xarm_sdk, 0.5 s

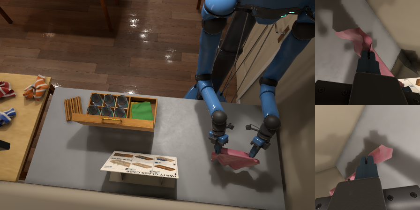R 604 -103 1065, 61 15 -78, -52 -66 -54, 2. L 609 87 1067, 60 -18 -78, 40 -77 49, 3. Base. Camera 851 -424 2255, -39 -3 -92, -8 100 0
right.set_servo_cartesian([604.2, -103.4, 1065.3, -145.2, -18.8, -50.9])
right.set_gripper_position(18)
left.set_servo_cartesian([608.7, 87.2, 1067.2, 147.6, -23.1, 41.3])
left.set_gripper_position(24)
base.move(0.0, 0.0, 0.0)

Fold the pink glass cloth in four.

right.set_servo_cartesian([567.7, -108.1, 1029.5, -149.7, -15.6, -48.6])
right.set_gripper_position(9)
left.set_servo_cartesian([571.8, 86.3, 1031.3, 151.5, -19.8, 38.9])
left.set_gripper_position(0)
base.move(0.0, -0.1, 0.0)
